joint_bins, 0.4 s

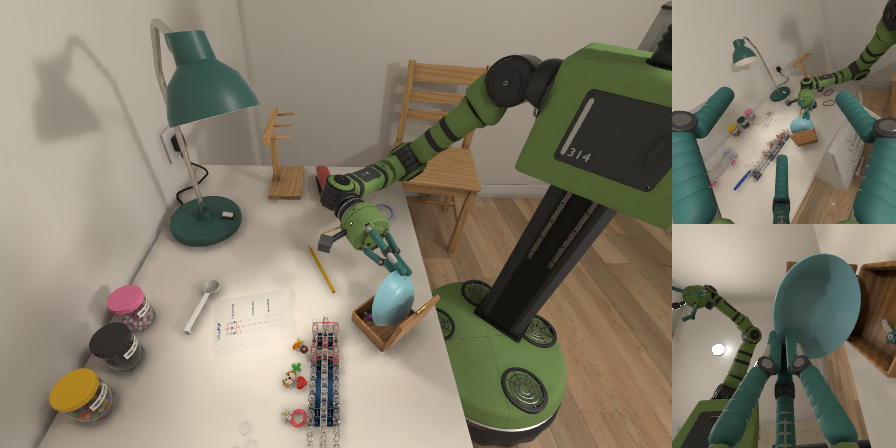R joints 9 35 -1 97 -64 71 -20, 476 -160 870, 28 96 -8, 54 -22 -81, 6. L joints 60 38 -14 83 -50 89 -40, 486 154 1158, -7 -99 -7, -99 7 8, 102. Torso joints 628. Camera 816 4 1305, -54 -51 -67, -70 71 2

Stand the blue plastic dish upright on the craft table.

149 150 118 154 111 126 157 0 128 128 128 128 128 128 128 255 128
